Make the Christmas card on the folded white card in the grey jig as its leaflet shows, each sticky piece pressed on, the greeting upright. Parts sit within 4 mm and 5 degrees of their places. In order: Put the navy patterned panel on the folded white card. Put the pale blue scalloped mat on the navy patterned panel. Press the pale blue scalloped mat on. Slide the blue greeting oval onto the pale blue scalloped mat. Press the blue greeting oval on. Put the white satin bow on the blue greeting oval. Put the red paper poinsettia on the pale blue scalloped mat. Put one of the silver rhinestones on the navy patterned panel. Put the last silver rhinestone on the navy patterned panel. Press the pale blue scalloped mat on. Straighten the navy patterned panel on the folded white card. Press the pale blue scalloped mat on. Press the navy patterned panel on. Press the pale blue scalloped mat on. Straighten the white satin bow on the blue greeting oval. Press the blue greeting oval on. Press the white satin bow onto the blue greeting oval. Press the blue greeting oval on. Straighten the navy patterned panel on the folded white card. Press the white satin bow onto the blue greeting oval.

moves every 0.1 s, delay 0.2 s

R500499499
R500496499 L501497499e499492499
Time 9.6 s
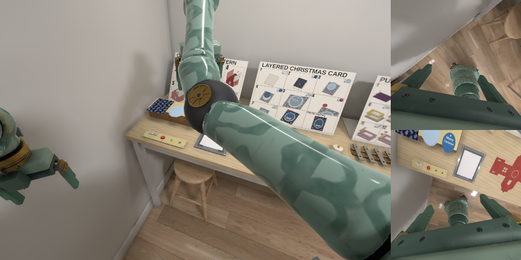C542 R504565374500600500598500519110e506541308 L408602302501600500594499534110e374558238 E480541

R500489499e503490499 L501489499e498478498
R501481499e505482499 L500480499e499466498
R502474498e507476499 L500474499e500462498
R501473499e507475500 L500473499501500500500e501463497
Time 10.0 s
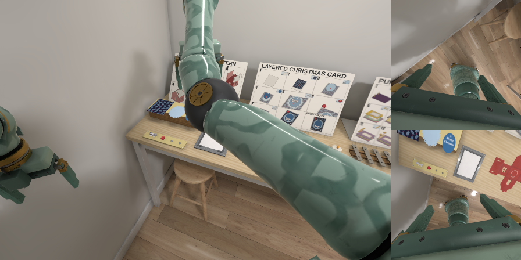C542 R503564375500600500598500519110e507540309 L408601303501600500594500534110e374553239 E480541

R500479500e507480500 L500479499e502471497
R500482500e506482500 L500481500e503475498
R501483500e506482500 L501482500e503476500
R501483499e506483500 L501483500e503477500
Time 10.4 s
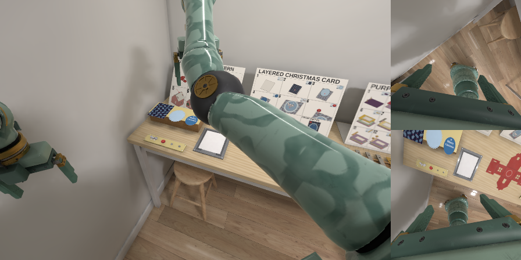C542 R502563377500600500598500519110e510538311 L406600305500600501594499534110e373548240 E480541

R500482499e507483500 L500483499e503476499
R500484500e508483501 L500483500500500500500e503476499
R500492500e506490501 L500490500e502481500
L500498500
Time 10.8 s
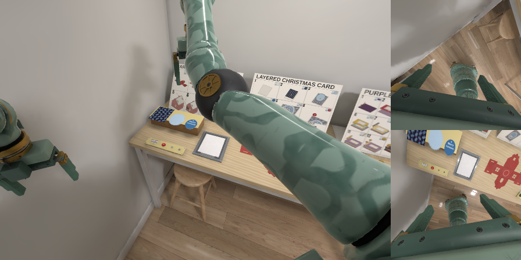C542 R502564379500600500598500519110e512539314 L406601307501600500594499534110e373546242 E480541

hold
hold
hold
R501499499
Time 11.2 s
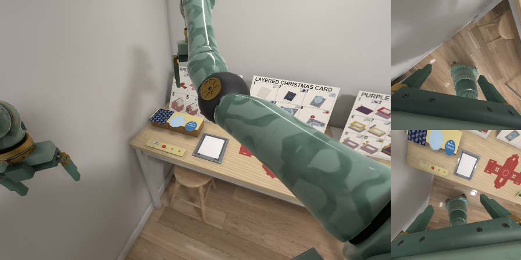C542 R501565379500600500598500519110e512540314 L406602308501600500594499534110e374546242 E480541

B501500499
B502499495
B505497491
B507495486
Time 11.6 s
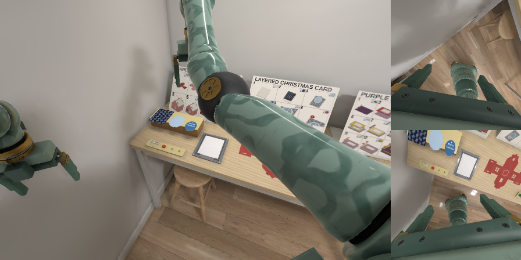C542 R501565380500600500598500519110e513540314 L406602308501600500594499534110e374546243 E480541

B510494481
B512493477
B514492473
B516490469
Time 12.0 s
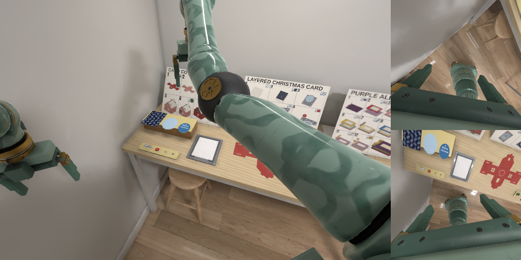C542 R501565380500600500598500519110e512540314 L406602308501600500594499534110e373546243 E480541

B518489466
B520488463
B521487459
B522486457
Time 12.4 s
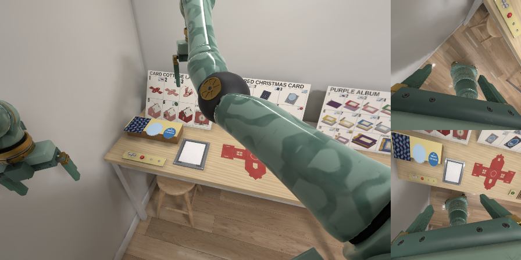C542 R501565380500600500598500519110e512540314 L406602308501600500594499534110e373546243 E480541

B523485455
B524485453
B525485453
B525484452
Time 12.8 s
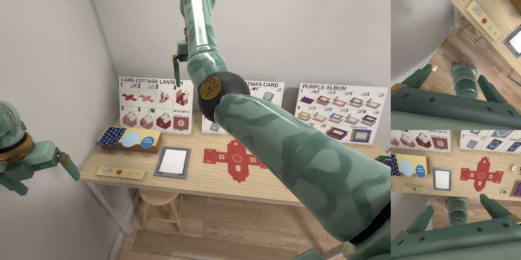C542 R501565380500600500598500519110e512540314 L406602308501600500594499534110e373546242 E480541

B525484452
B525484452
B525485452
B524485454
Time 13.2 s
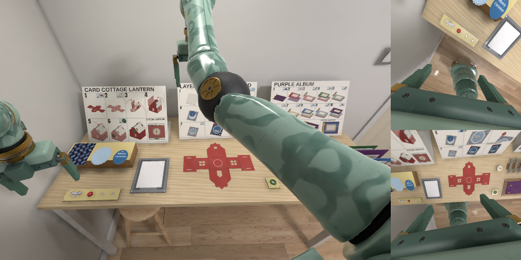C542 R501565380500600500598500519110e512540314 L406602308501600500594499534110e373546243 E480541

B523485456
B522486458
B520488461
B519489464
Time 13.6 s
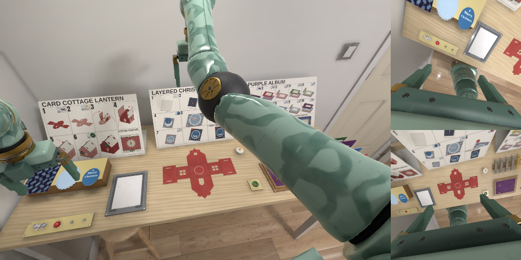C542 R501565380500600500598500519110e512540314 L406602308500600500594499534110e373546242 E480541

B517489467
B515490470
L501499499 B513492474
B511494479
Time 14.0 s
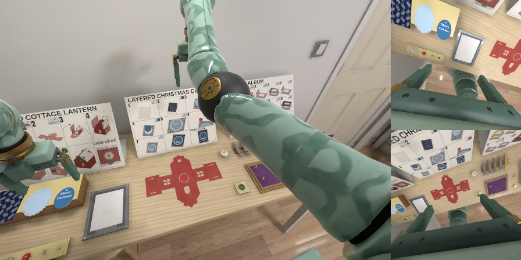C542 R501565379500600500598500519110e512540314 L406602308501600500594499534110e373546242 E480541

B509495484
B507496488
B504498492
hold
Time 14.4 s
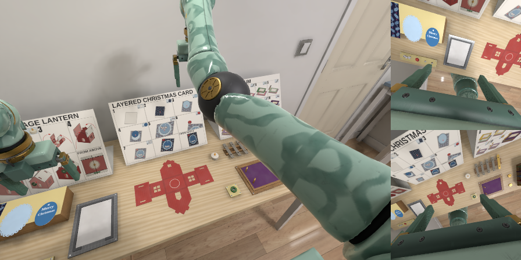C542 R501565380500600500598500519110e512540314 L406602308501600500594499534110e373546242 E480541

hold
hold
hold
hold
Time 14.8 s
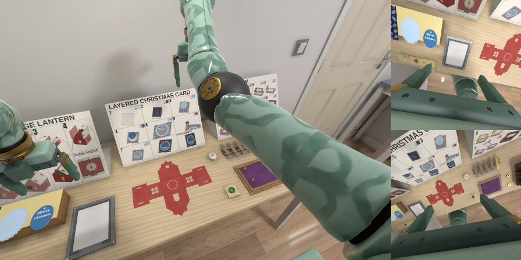C542 R501565380500600500598500519110e512540314 L406602308501600500594499534110e373546243 E480541

hold
hold
hold
E510501
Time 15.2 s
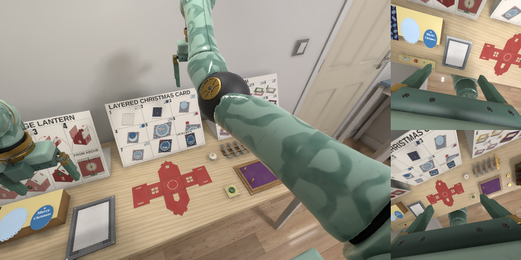C542 R501565380500600500598500519110e512540314 L406602308501600500594499534110e373546242 E480541

E534503
E567506
E599509
E622511
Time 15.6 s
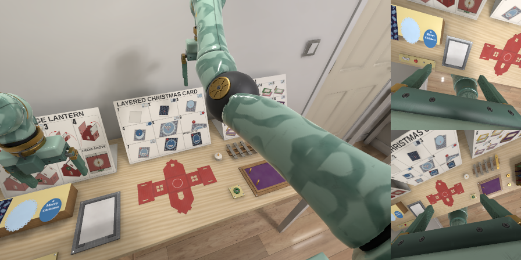C543 R519565378500600500600500508110e522540312 L416602318501600500597499523110e376546257 E486542

E630512
E621511
E597508
E562505
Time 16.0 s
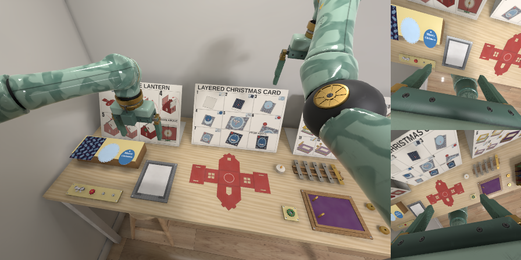C546 R592564349500600500590500457110e562539290 L472601349501600500596499472110e407545315 E516545

hold
hold
hold
hold
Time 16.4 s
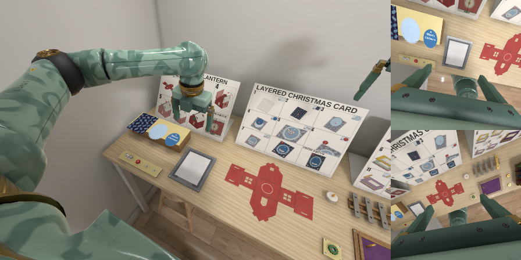C547 R616564327500600500579500439110e574538276 L498601352501600500588499452110e428544333 E528546

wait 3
L501500499
L502502498499499498500
L505504497498498496500
L508506496497497494500e497514498
L510509496496495492500e496519497
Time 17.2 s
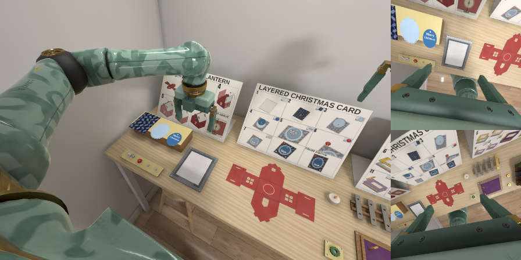C547 R616564327500600500579500439110e574538275 L500601351502600499588497453110e428545333 E529546

L511512496495493491500e495520496
L513512496495492489500e494522495
L513513496494490487500e492526493
L512514498493488486500e490529490
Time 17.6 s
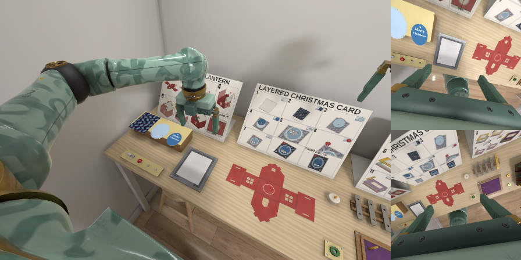C547 R616564327500600500579500439110e574538275 L504605350515599493590484460110e427554332 E529546

L510514501493486485500e489530488
L507515505493484485500e486531485
L502516508494482485500e484531482
L496517513494480485500e482530479
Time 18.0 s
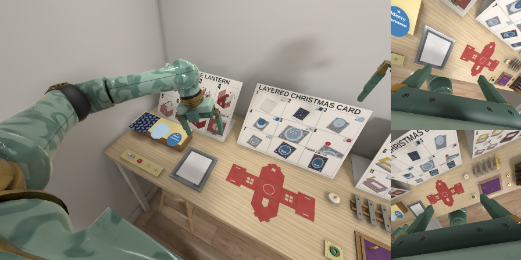C547 R616564327500600500579500439110e574538275 L509611350536592488590462481110e422566327 E529546

L489518517495479486500e480529476
L481519521496477487500e478527473
L473519524497476488500e476524470
L464520526498475490500e475520469
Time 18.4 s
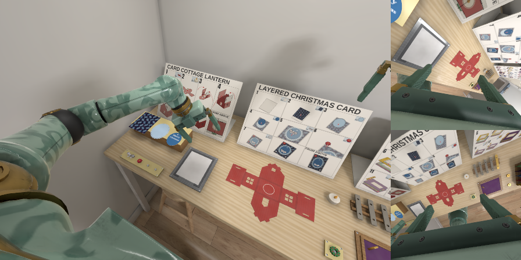C547 R616564327500600500579500439110e574538275 L507619356557582494582443511110e414578317 E529546

L455520526499475492500e475517468
L448519526501475494500e475513467
L442518525503475496500e475508468
L438516523504477497500e476504469
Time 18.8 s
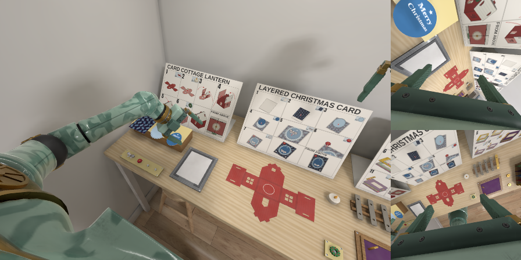C547 R616564327500600500579500439110e574538275 L490627368567573515563434540110e404586304 E529546

L435513520504478499500e477501471
L434510517505480501500e479499472
L435506514506482502500e480496474
L438503512506484502500e483494477
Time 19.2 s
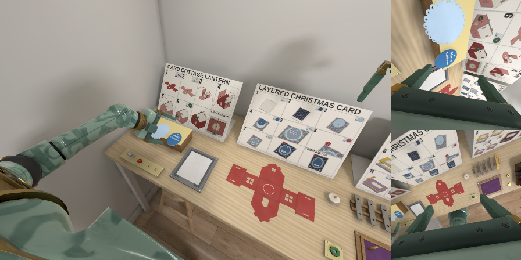C547 R616564327500600500579500439110e574538275 L463633377560569540545429555110e394586291 E529546

L444500509506486503500
L450497506506488503500
L457496505505490503500
L466496503504492503500
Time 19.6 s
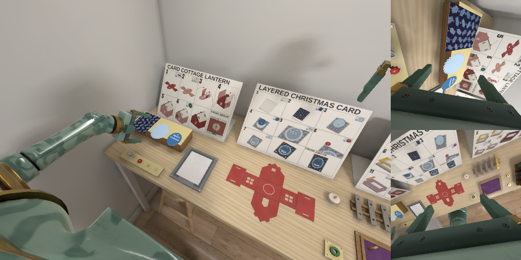C547 R616564327500600500579500439110e574539275 L438635382547566558534426557110e387584282 E529546

L475496502503494503500
L483497501502496502500e495495496
L491498501
hold
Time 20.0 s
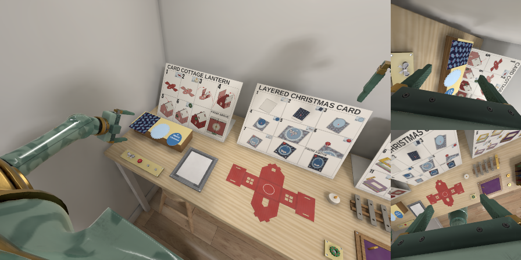C547 R616564327500600500579500439110e574539275 L424633383538565566531424557110e384582278 E529546

hold
hold
hold
hold
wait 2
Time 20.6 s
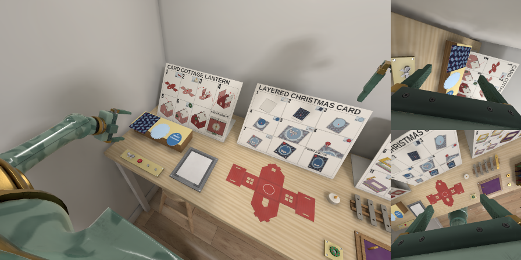C547 R616564327500600500579500439110e574538275 L423633383537565567531424557110e384581279 E529546

L503508505
L506518511501500500460
L508526517501500500460
L509530520500500500460
L509526519500500500460
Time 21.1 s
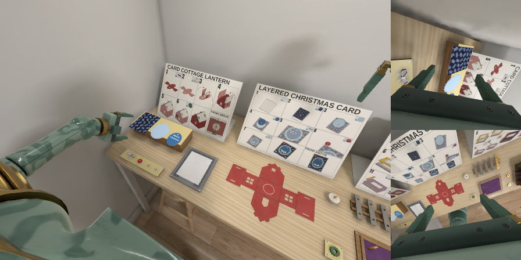C547 R616564327500600500579500439110e574539276 L425640388537564567531423556070e389586283 E529546

L508519515500499500473
L507514512
L506511510
L504506506
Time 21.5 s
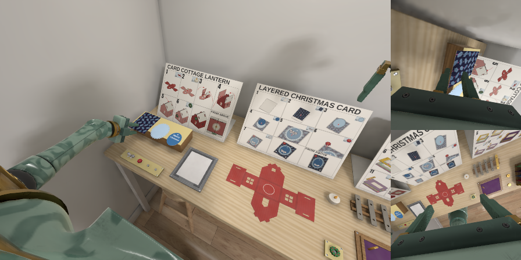C547 R616564327500600500579500439110e574538275 L429649395537564567530423556028e398592290 E529546

hold
hold
hold
hold
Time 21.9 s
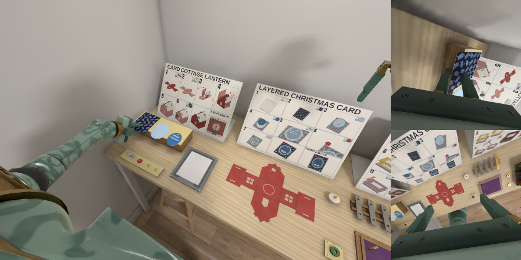C547 R616564327500600500579500439110e574538275 L430650397537564567530423556028e400593291 E529546

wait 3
L499499499
hold
L499499500
hold
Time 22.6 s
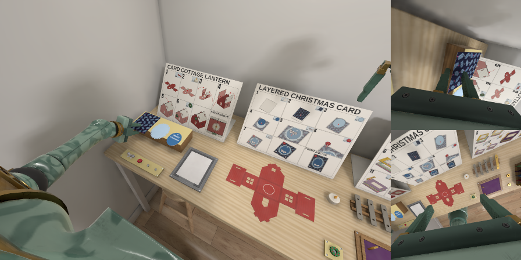C547 R616564327500600500579500439110e574538275 L429650397537564567530423556028e400593291 E529546

hold
L500497501
L500493503
L501487503
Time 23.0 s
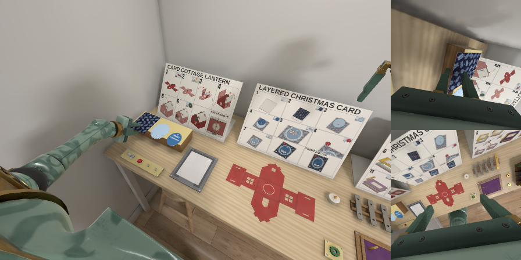C547 R616564327500600500579500439110e574538275 L429650397537564567530423556028e400592292 E529546

L501481503
L502474504
L503473505
L504472507
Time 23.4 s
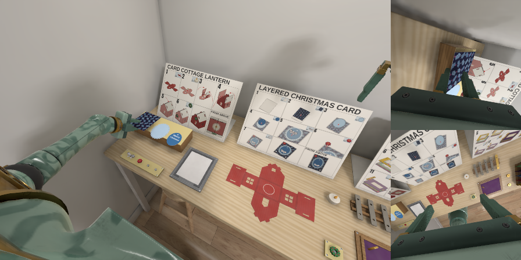C547 R616564327500600500579500439110e574538276 L430643399537564567530423556028e397589293 E529546

L505473509
L505477509
L504482507
L503490504
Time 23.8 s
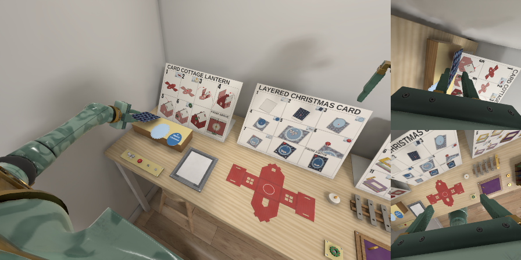C547 R616564327500600500579500439110e574538275 L432632402537564567531423556028e396585295 E529546

L501497501
hold
L500500499500500500472
hold
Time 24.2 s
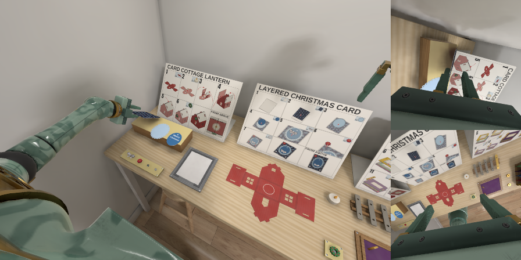C547 R616564327500600500579500439110e574538275 L432629403537564567531423556028e396584296 E529546

hold
hold
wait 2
L509495493
L519491484
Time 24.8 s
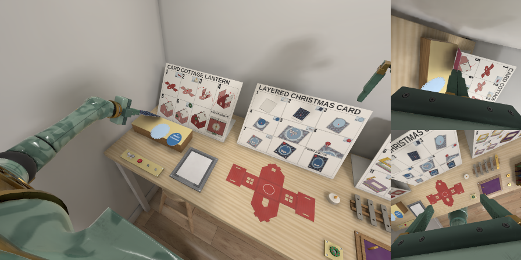C547 R616564327500600500579500439110e574538275 L432629403537564567531423557000e396584296 E529546

L528492474
L535496466e498513480
L540500462501501500500
L540500461
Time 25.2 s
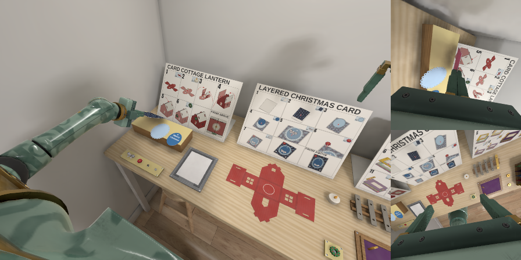C547 R616564327500600500579500439110e574538275 L444627393537564567531424557000e393586290 E529546

L540500461500500500500
L540499460
L540500460
L540500461
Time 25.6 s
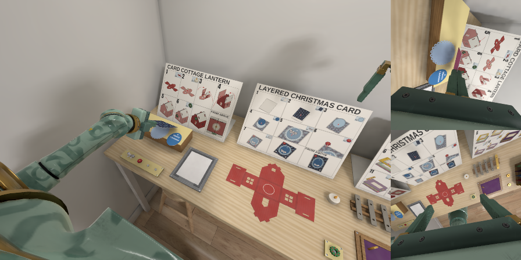C547 R616564327500600500579500439110e574538275 L461627376537564568531423556000e398596281 E529546

L540500461
L540500461
L541502460e527520480
L540504462
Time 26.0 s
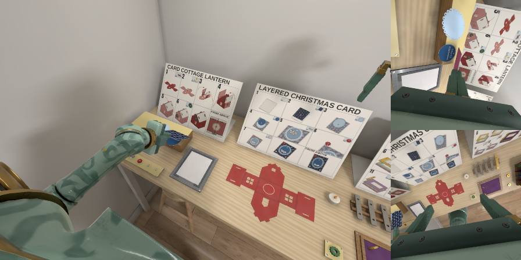C547 R616564327500600500579500439110e574538275 L478627359537564568531423556000e408606271 E529546

L535515468500501500500
L529526475
L520527484
L512520490
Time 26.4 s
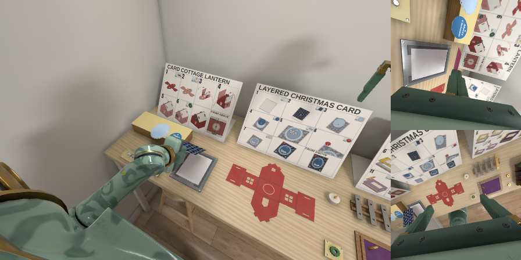C547 R616564327500600500579500439110e574538276 L492633346537564567531423556000e419613262 E529546

L505511495e501501498
hold
hold
hold
